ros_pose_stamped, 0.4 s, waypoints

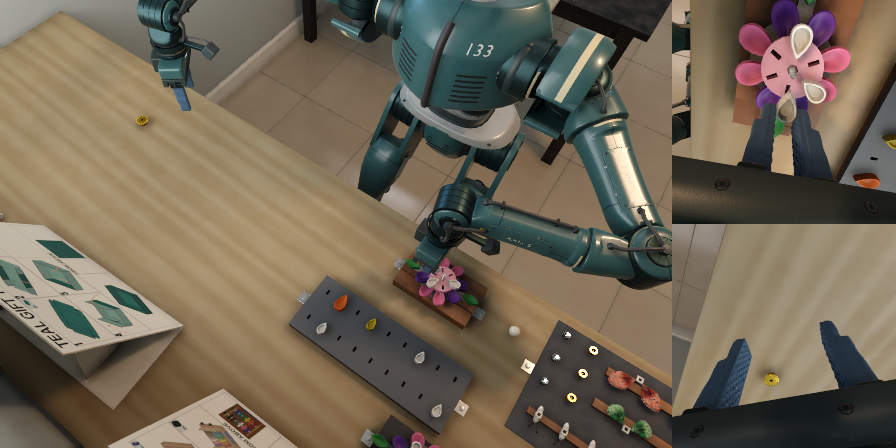R 361 -480 158, 1 0 -100, 77 64 1, 62. L 359 169 86, 1 0 -100, 100 1 1, 16. Base. Camera 806 255 962, -40 -29 -87, -59 81 1
right_pose: {position: {x: 0.3605, y: -0.4803, z: 0.1578}, orientation: {x: 0.422, y: 0.906, z: 0.001, w: 0.006}}
right_gripper: {position: 0.0617}
left_pose: {position: {x: 0.3587, y: 0.1688, z: 0.0864}, orientation: {x: 0.703, y: 0.711, z: 0.002, w: 0.003}}
left_gripper: {position: 0.0158}
base: {forward: 0.0000, left: 0.0000, turn_left: 0.000}

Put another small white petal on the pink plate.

right_pose: {position: {x: 0.3608, y: -0.4794, z: 0.1585}, orientation: {x: 0.419, y: 0.908, z: -0.001, w: 0.005}}
left_pose: {position: {x: 0.3587, y: 0.1688, z: 0.0764}, orientation: {x: 0.702, y: 0.712, z: 0.001, w: 0.003}}
left_gripper: {position: 0.0118}
base: {forward: 0.0001, left: 0.0003, turn_left: 0.000}
